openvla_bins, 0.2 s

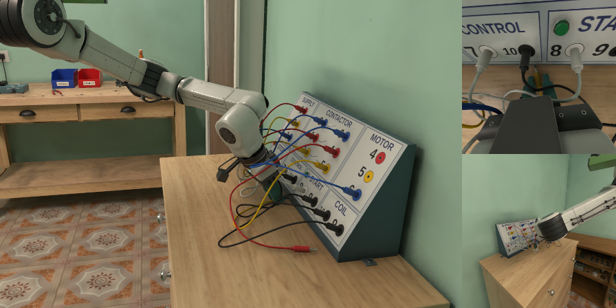R 114 107 1002, 45 76 47, 37 31 -87, 18. Base. Camera 451, 1 -94 -33

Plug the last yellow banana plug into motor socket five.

128 128 128 128 128 128 31 128 128 128
